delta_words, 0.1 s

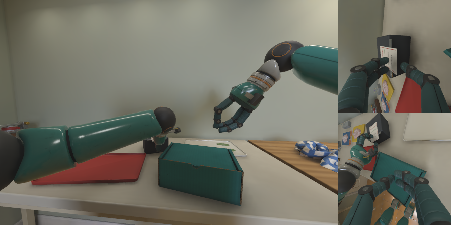R 165 75 364, -52 80 29, 85 49 18, 0, tips 0 -8 146, 12 6 147, -12 9 147. L -58 175 512, -18 54 83, 11 84 -52, 25, tips 0 22 145, 12 -20 147, -12 -20 147. Base. Camera 255, 0 9 100, 100 0 0

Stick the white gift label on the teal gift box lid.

R right 0t500502499i500497499m500498499 L up 1 away 2 tipaway 0 close 9t500496500i500505500m500505500 B500500500
